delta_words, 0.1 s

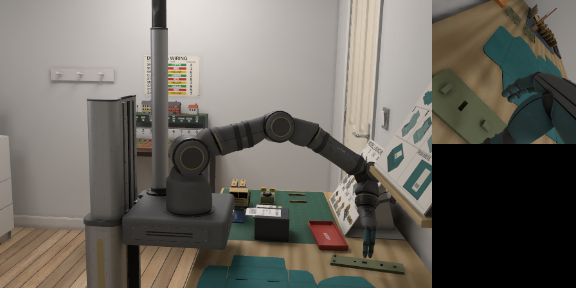R 434 513 1288, 0 100 0, -30 0 -96, 73, tips 12 -3 104, 17 81 105, 4 82 105. Base. Camera 566, 0 17 99, 100 -1 0

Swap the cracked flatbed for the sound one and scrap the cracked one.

R down 28 open 1t500501500i500500500m500500500 B500500500
